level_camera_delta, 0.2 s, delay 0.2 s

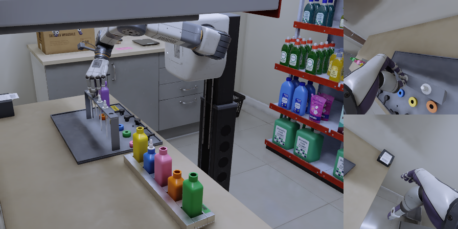R -498 315 1735, 0 100 0, -90 0 -43, 96, tips 15 -12 123, 21 106 124, 4 106 125, -13 107 122, -28 104 102. L -304 483 1345, 0 100 0, 21 0 98, 0, tips 15 -35 124, 16 -57 126, 6 -44 70, -10 -40 62, -21 -40 56. Base. Camera 640, 1 39 92, 100 -1 0

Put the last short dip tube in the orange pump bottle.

R500500500t500500500 L500469500500500500499t501488497i502511496m500500495r500499495l500499496 B500500500
